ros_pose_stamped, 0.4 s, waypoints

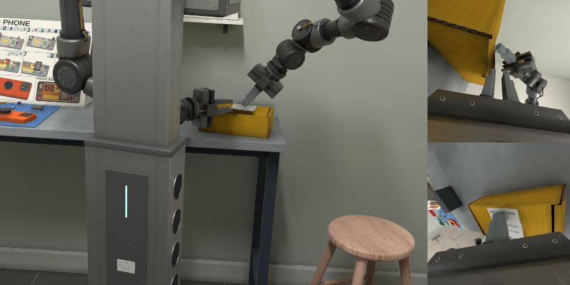R 422 -156 87, -2 62 -79, -5 -79 -61, 0. L 322 -120 94, 79 -61 -4, 5 0 100, 14. Base. Camera -1236 -452 495, 92 22 -31, 25 -97 5
right_pose: {position: {x: 0.4224, y: -0.1560, z: 0.0867}, orientation: {x: -0.945, y: 0.019, z: 0.019, w: 0.325}}
right_gripper: {position: 0.0000}
left_pose: {position: {x: 0.3224, y: -0.1202, z: 0.0944}, orientation: {x: 0.643, y: 0.327, z: 0.295, w: 0.626}}
left_gripper: {position: 0.0143}
base: {forward: 0.0000, left: 0.0000, turn_left: 0.000}

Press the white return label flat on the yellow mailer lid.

right_pose: {position: {x: 0.3945, y: -0.1574, z: 0.0986}, orientation: {x: -0.946, y: 0.012, z: 0.022, w: 0.324}}
left_pose: {position: {x: 0.2963, y: -0.0759, z: 0.1301}, orientation: {x: 0.642, y: 0.327, z: 0.295, w: 0.627}}
base: {forward: 0.0000, left: 0.0000, turn_left: -0.001}
